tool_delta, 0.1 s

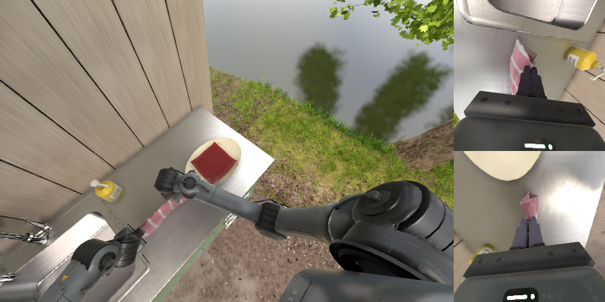R -215 774 230, -9 99 8, 73 12 -67, 7. L -360 775 72, -32 90 29, -66 -43 61, 2. Base. Camera 917, 0 87 50, 100 0 0

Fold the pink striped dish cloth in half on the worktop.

R495534517503500501498 L505460505489500500502 B500500500
